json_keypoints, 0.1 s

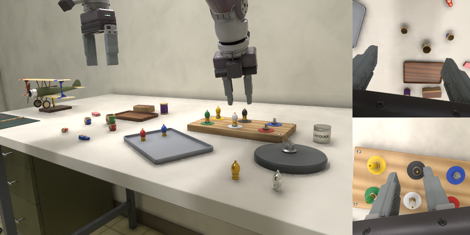R 698 -52 81, 36 11 -93, 44 -90 7, 36. L 485 234 188, 0 0 -100, 0 100 0, 94. Camera 103 -427 188, 68 70 -21, 71 -71 -4
{"right": {"points": [654.1, -64.9, 191.8, 685.5, -27.1, 78.8, 709.9, -77.1, 82.7]}, "left": {"points": [485.4, 234.3, 308.3, 485.0, 291.3, 188.3, 485.0, 177.3, 188.3]}}

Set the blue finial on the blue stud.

{"right": {"points": [625.2, -53.8, 206.3, 645.4, -9.3, 93.2, 679.2, -53.6, 95.5]}, "left": {"points": [484.7, 234.3, 308.5, 484.6, 291.3, 188.5, 484.6, 177.3, 188.5]}}
